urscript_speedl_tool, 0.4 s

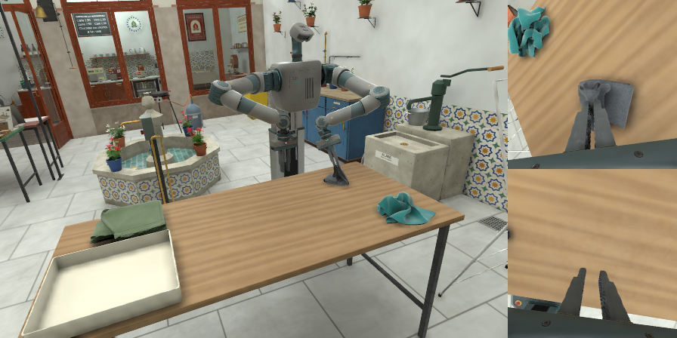R 121 611 1432, 1 100 1, -93 1 -37, 24. L 412 646 1505, 23 84 -49, -91 36 18, 7. Base. Camera 728, -3 39 92, 100 7 0

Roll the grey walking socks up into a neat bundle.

speedl(in_tool([0.000, 0.000, 0.000, 0.00, 0.00, 0.00]), a=5) # right
rq_move(207) # right
speedl(in_tool([0.004, 0.052, 0.011, 0.11, -0.15, 0.38]), a=5) # left
rq_move(242) # left
set_base([0.000, 0.000, 0.000])
